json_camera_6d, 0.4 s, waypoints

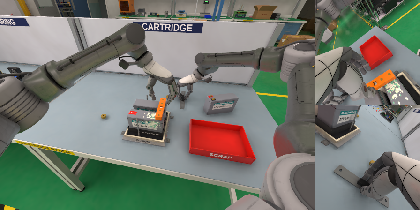R 153 -46 788, 0 78 63, -99 -11 13, 12, tips 16 35 134, 24 63 136, 6 63 135, -11 63 131. L 14 -25 525, 0 77 64, -98 -13 15, 44, tips 14 -21 134, 25 -81 135, 6 -81 136, -12 -81 131. Base. Head -24 39. Camera 484, 0 -77 -63
{"right": {"position": [0.153, -0.046, 0.788], "rotation": [-0.170, 0.621, -0.765, -0.985, -0.107, 0.133], "gripper": 0.012, "thumb": [0.016, 0.035, 0.134], "index": [0.024, 0.063, 0.136], "middle": [0.006, 0.063, 0.135], "ring": [-0.011, 0.063, 0.131]}, "left": {"position": [0.014, -0.025, 0.525], "rotation": [-0.200, 0.624, -0.755, -0.980, -0.130, 0.152], "gripper": 0.044, "thumb": [0.014, -0.021, 0.134], "index": [0.025, -0.081, 0.135], "middle": [0.006, -0.081, 0.136], "ring": [-0.012, -0.081, 0.131]}, "base": [0.000, 0.000, 0.000], "head": [-0.411, 0.681]}

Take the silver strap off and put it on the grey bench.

{"right": {"position": [0.153, -0.056, 0.780], "rotation": [-0.170, 0.621, -0.765, -0.985, -0.106, 0.134], "gripper": 0.027, "thumb": [0.015, 0.028, 0.134], "index": [0.024, 0.073, 0.136], "middle": [0.006, 0.072, 0.135], "ring": [-0.011, 0.073, 0.131]}, "left": {"position": [0.014, -0.025, 0.525], "rotation": [-0.197, 0.624, -0.756, -0.980, -0.127, 0.151], "gripper": 0.044, "thumb": [0.013, -0.021, 0.134], "index": [0.025, -0.081, 0.135], "middle": [0.006, -0.081, 0.136], "ring": [-0.011, -0.081, 0.131]}, "base": [0.000, 0.000, 0.000], "head": [-0.409, 0.681]}
